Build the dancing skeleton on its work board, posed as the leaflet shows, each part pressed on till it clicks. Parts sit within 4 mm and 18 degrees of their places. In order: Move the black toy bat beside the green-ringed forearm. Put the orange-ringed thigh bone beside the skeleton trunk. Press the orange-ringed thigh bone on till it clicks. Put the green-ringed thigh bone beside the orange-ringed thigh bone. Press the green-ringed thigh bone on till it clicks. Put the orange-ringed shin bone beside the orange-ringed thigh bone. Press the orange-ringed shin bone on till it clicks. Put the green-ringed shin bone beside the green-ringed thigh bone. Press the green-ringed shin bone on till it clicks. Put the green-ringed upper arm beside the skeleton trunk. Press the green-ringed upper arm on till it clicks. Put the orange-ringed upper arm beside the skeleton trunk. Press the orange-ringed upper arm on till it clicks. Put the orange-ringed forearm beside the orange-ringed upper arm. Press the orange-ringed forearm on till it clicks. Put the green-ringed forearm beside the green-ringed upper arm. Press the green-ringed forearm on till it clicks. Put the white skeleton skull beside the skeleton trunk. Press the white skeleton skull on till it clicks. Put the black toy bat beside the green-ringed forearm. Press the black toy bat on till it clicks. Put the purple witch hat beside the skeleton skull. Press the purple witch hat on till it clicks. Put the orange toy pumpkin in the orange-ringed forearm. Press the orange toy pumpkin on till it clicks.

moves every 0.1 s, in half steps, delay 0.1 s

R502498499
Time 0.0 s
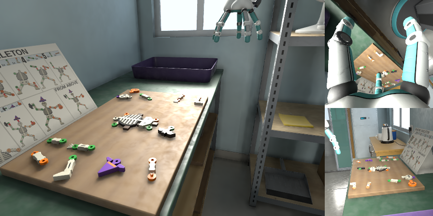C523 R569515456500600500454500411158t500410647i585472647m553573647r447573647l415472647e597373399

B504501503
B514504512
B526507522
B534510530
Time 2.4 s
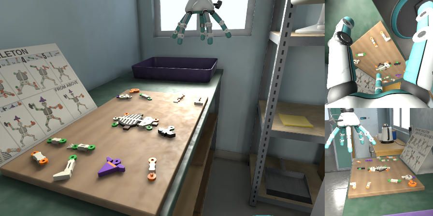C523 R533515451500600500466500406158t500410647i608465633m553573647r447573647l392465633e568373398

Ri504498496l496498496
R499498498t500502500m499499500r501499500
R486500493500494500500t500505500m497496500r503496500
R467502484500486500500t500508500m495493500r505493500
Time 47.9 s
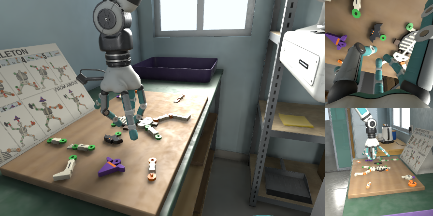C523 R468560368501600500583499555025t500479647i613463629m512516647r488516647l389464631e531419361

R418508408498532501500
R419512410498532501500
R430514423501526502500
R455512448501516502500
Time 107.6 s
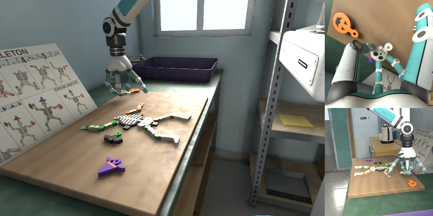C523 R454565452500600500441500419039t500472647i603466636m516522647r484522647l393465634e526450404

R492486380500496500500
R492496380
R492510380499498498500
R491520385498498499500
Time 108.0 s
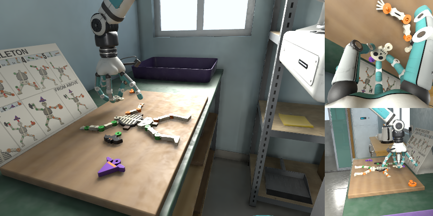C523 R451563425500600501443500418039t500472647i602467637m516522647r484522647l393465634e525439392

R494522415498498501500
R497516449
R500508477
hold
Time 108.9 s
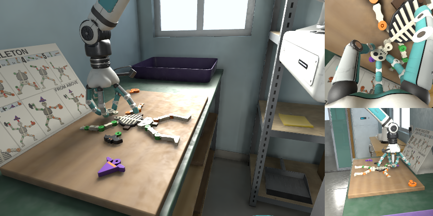C523 R450568409500600500444500417039t500472647i602467637m516522647r484522647l393465634e522438383

hold
hold
hold
R501500502500502500500
R499504502
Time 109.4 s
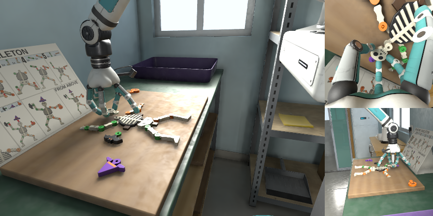C523 R450568409500600500445500417039t500472647i602467637m516522647r484522647l393465634e522437383

R501508502500502500500
R502508501
R502506499i500500501m497497499r502497498
R502506499
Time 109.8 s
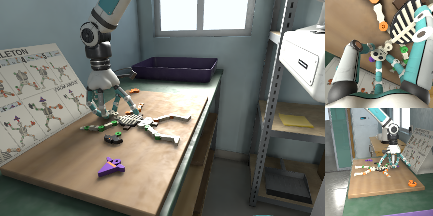C523 R450570409500600500444500417039t500472647i602467637m516523647r484522647l393465634e521439383

R502506501
R502504501
hold
hold
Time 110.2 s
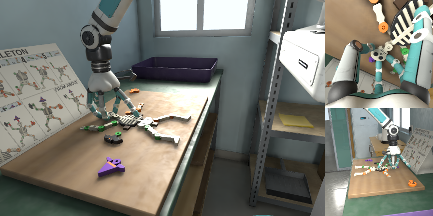C523 R450571409500600500444500417039t500472647i602467638m516523647r484522646l393465634e521440383

Rt500503499m498497499r502498499
Rt500501500m499499500r501499500
Rt500499500m500501500r500501500
Rm500501500r499501500
Rt500499500m501501500
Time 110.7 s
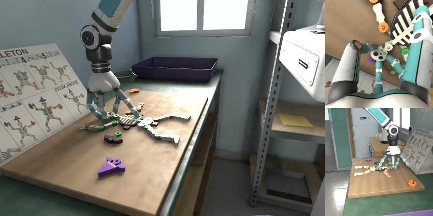C523 R450571409500600500444500417041t500471647i602467638m516523648r484522647l393465634e521440383

Rt500499500m501501500r499501500
Rt500497500m502503500r498503500
Rt500496500
Rt500498500i504499497l498499498
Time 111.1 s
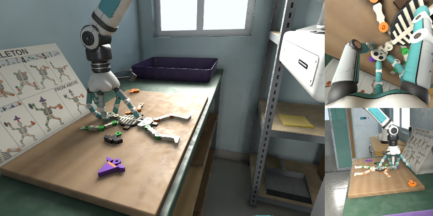C523 R450571409500600500444500417044t500470647i602467638m518525648r483524647l393465634e521440383

Ri507497494m501501499l496499497
R502496501i509497493l496499496
R502484501i507497494l496499496
R502472499500502500500i505499496l497499497
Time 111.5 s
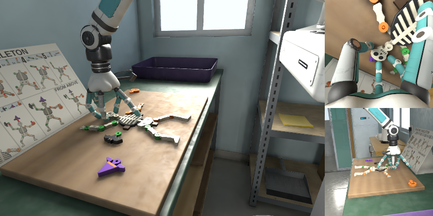C523 R450571409500600500444500417049t500467647i609464632m519527647r481526647l390464632e521439383

R503478489500510500500r500501500
R505492478500520500500i502499498
R504498474500524500500l499500499
R504498476500524500500m500499500
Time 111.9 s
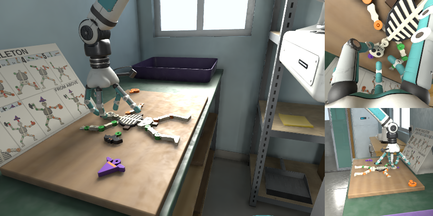C523 R450567407500600500437500422049t500467647i612464630m519527647r481526647l388464630e522437382

R506498476500524500500
R506498476500522500500
R505504486498514501500
R501508498
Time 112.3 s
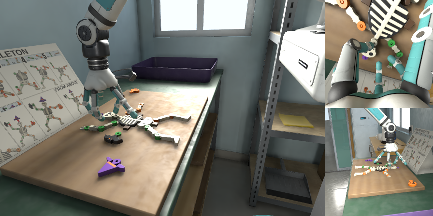C523 R451567401500600501424501435049t500467647i613463629m519526647r481526647l387464629e522435379

R501512502
R502514501
R502520499
R502524499t500499500
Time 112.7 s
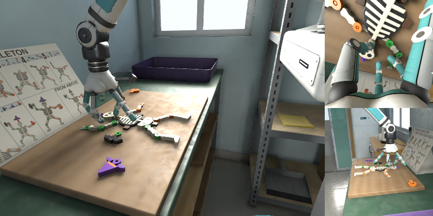C523 R451569401501600500423501437048t500468646i613463629m519526647r481526647l387464629e521436379

R500524500
Rt500498501
hold
Rt500497503
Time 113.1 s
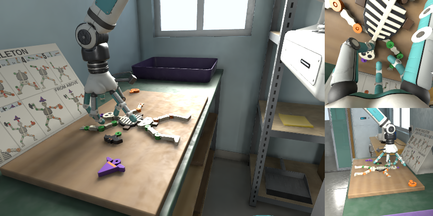C523 R451570401502600501422502437048t500469645i613463629m519526647r481526647l387464629e521438379

R500518500
R500506500
R500494500t500497504
R502484499t500497503
